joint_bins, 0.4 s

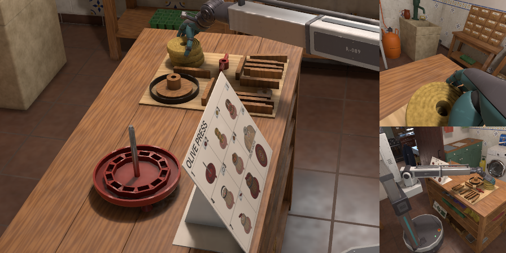R joints 30 83 289 -6 -40 45, 846 -439 85, 36 17 -92, 44 -90 0, 93, tips 14 -21 117, 22 113 113, 4 115 117, -13 114 114, -28 107 95. Torso joints 712. Base. Camera 239 1442 1137, 25 -77 -58, -96 -27 -5

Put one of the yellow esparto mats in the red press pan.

128 129 129 129 125 128 255 128 134 129 128 124 130 128 124 129 128 129 128 128 126 129 128 128 128 128
